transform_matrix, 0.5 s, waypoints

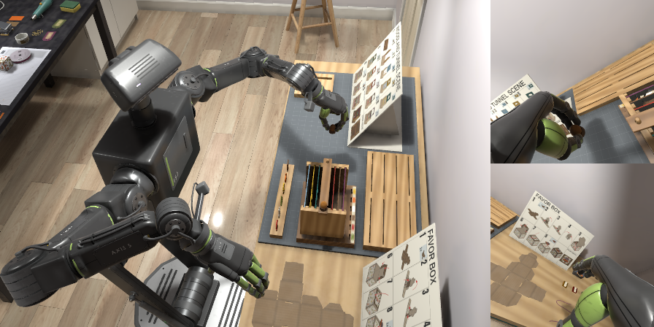R 374 -343 383, 0 0 -100, 100 0 0, 96, tips 15 -12 123, 21 106 124, 4 106 125, -13 107 122, -28 104 102. L 480 324 221, 0 1 -100, -96 -28 0, 12, tips 15 -32 124, 24 -59 125, 6 -59 125, -10 -42 56, -22 -42 51. Base. Camera 602 -839 1332, -23 63 -74, 96 27 -7
right matrix: 0.000 1.000 -0.002 0.374 1.000 0.000 0.000 -0.343 0.000 -0.002 -1.000 0.383; gripper: 0.096; thumb: 0.015 -0.012 0.123; index: 0.021 0.106 0.124; middle: 0.004 0.106 0.125; ring: -0.013 0.107 0.122; little: -0.028 0.104 0.102
left matrix: 0.282 -0.959 0.002 0.480 -0.959 -0.282 0.009 0.324 -0.009 -0.004 -1.000 0.221; gripper: 0.012; thumb: 0.015 -0.032 0.124; index: 0.024 -0.059 0.125; middle: 0.006 -0.059 0.125; ring: -0.010 -0.042 0.056; little: -0.022 -0.042 0.051
base: 0.000 0.000 0.000

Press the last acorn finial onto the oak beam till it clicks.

right matrix: 0.000 1.000 -0.002 0.374 1.000 0.000 0.000 -0.344 0.000 -0.002 -1.000 0.383
left matrix: 0.078 -0.997 0.006 0.484 -0.997 -0.078 0.011 0.223 -0.010 -0.007 -1.000 0.213; gripper: 0.000; thumb: 0.016 -0.043 0.121; index: 0.023 -0.053 0.123; middle: 0.006 -0.054 0.123; ring: -0.011 -0.043 0.056
